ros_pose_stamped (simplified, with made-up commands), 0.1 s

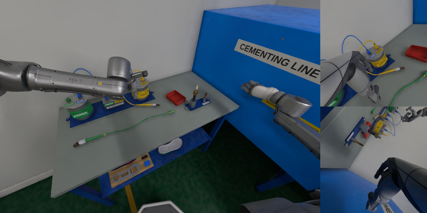R 661 -629 217, 93 -34 -13, 34 94 2, 27, tips 15 21 122, 17 81 123, 6 47 80, -11 43 71. L 655 50 228, 1 -14 -99, -99 -13 0, 27, tips 15 -21 122, 17 -81 123, 7 -47 80, -11 -44 71. Base. Camera 136 -13 642, 70 -9 -71, -13 -99 0
right_pose: {position: {x: 0.6609, y: -0.6293, z: 0.2166}, orientation: {x: 0.136, y: 0.738, z: -0.107, w: 0.652}}
right_gripper: {position: 0.0273}
right_thumb: {thumb_x: 0.0148, thumb_y: 0.0206, thumb_z: 0.1218}
right_index: {index_x: 0.0165, index_y: 0.0812, index_z: 0.1231}
right_middle: {middle_x: 0.0065, middle_y: 0.0470, middle_z: 0.0801}
right_ring: {ring_x: -0.0106, ring_y: 0.0433, ring_z: 0.0713}
left_pose: {position: {x: 0.6547, y: 0.0500, z: 0.2280}, orientation: {x: 0.750, y: -0.658, z: 0.052, w: 0.048}}
left_gripper: {position: 0.0268}
left_thumb: {thumb_x: 0.0149, thumb_y: -0.0212, thumb_z: 0.1216}
left_index: {index_x: 0.0167, index_y: -0.0811, index_z: 0.1234}
left_middle: {middle_x: 0.0069, middle_y: -0.0473, middle_z: 0.0799}
left_ring: {ring_x: -0.0108, ring_y: -0.0436, ring_z: 0.0710}
base: {forward: 0.0000, left: 0.0000, turn_left: 0.000}

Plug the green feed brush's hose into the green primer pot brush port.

right_pose: {position: {x: 0.6611, y: -0.6297, z: 0.2162}, orientation: {x: 0.136, y: 0.738, z: -0.107, w: 0.652}}
right_gripper: {position: 0.0272}
right_thumb: {thumb_x: 0.0149, thumb_y: 0.0207, thumb_z: 0.1217}
right_index: {index_x: 0.0168, index_y: 0.0813, index_z: 0.1230}
right_middle: {middle_x: 0.0066, middle_y: 0.0470, middle_z: 0.0795}
right_ring: {ring_x: -0.0109, ring_y: 0.0435, ring_z: 0.0710}
left_pose: {position: {x: 0.6631, y: 0.0025, z: 0.1990}, orientation: {x: 0.761, y: -0.645, z: 0.052, w: 0.047}}
left_gripper: {position: 0.0266}
left_thumb: {thumb_x: 0.0152, thumb_y: -0.0215, thumb_z: 0.1216}
left_index: {index_x: 0.0167, index_y: -0.0810, index_z: 0.1234}
left_middle: {middle_x: 0.0069, middle_y: -0.0475, middle_z: 0.0794}
left_ring: {ring_x: -0.0108, ring_y: -0.0436, ring_z: 0.0711}
base: {forward: 0.0000, left: 0.0000, turn_left: -0.001}
